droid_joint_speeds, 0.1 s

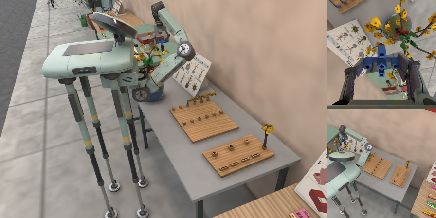R joints -4 121 -51 95 -61 105 -149, 396 395 464, 3 30 -95, -100 8 -1, 79. Torso joints 601. Base. Camera 339 -1383 1070, 1 83 -56, 99 -7 -8

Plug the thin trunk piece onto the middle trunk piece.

[-0.55, -0.03, 0.03, -0.10, 0.15, 0.11, -0.36, 0.42, 0.001, 0.000, 0.000, 0.00]
